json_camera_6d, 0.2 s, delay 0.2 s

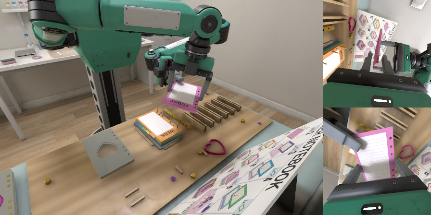R 76 -50 553, -16 81 56, 95 29 -15, 96. L 61 -87 616, 46 58 -67, 17 -80 -57, 28. Base. Camera 449, 0 -84 -55
{"right": {"position": [0.076, -0.050, 0.553], "rotation": [0.283, -0.507, 0.814, 0.946, 0.289, -0.149], "gripper": 0.096}, "left": {"position": [0.061, -0.087, 0.616], "rotation": [0.869, -0.147, 0.472, 0.173, -0.804, -0.568], "gripper": 0.028}, "base": [0.000, 0.000, 0.000]}

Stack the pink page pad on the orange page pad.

{"right": {"position": [0.076, -0.050, 0.553], "rotation": [0.283, -0.506, 0.815, 0.946, 0.288, -0.150], "gripper": 0.086}, "left": {"position": [0.054, -0.097, 0.627], "rotation": [0.870, -0.147, 0.471, 0.170, -0.806, -0.566], "gripper": 0.028}, "base": [0.000, 0.000, 0.000]}
